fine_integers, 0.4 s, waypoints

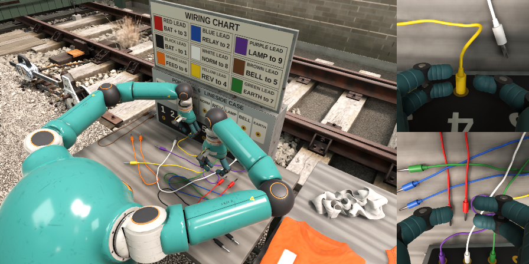R 451 -161 973, 0 -1 -100, 0 100 -1, 21, tips 0 -20 129, 12 19 131, -12 19 131. L 617 99 916, 10 0 -100, 5 100 1, 21, tips 0 20 129, 12 -19 130, -12 -18 131. Base. Camera -142 -547 1705, 62 48 -62, 62 -79 1
45120,-16101,97315,-50,31376,-135,2128,0,-1953,12918,1152,1890,13063,-1152,1881,13080,61708,9872,91633,711,30441,43,2130,0,1989,12938,1152,-1867,13018,-1151,-1835,13066,0,0,0

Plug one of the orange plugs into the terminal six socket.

45130,-16089,97301,-49,31375,-142,2113,0,-1996,12939,1152,1870,13075,-1151,1890,13016,59789,11391,93099,8469,29461,-301,2140,0,2005,12900,1152,-1862,13007,-1152,-1817,13074,5,0,0
